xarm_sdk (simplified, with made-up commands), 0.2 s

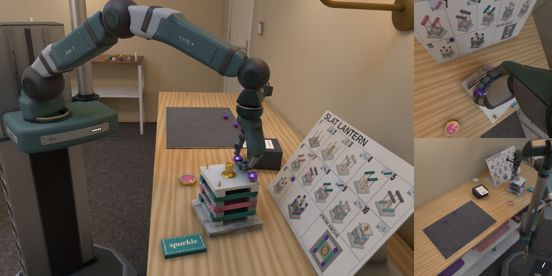R 572 321 158, -60 10 -80, 79 -13 -60, 17, tips 15 31 124, 22 62 125, 4 63 125. Base. Camera 1082 -292 545, -67 63 -39, 67 74 5
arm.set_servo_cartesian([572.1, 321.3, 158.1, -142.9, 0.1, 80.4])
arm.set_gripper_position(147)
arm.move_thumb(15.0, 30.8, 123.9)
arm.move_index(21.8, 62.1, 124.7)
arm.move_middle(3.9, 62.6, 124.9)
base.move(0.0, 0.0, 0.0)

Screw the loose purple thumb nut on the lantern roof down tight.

arm.set_servo_cartesian([571.2, 317.9, 157.0, -142.9, 0.1, 55.4])
arm.set_gripper_position(13)
arm.move_thumb(15.7, 35.8, 123.0)
arm.move_index(21.3, 59.4, 124.3)
arm.move_middle(4.0, 60.8, 124.3)
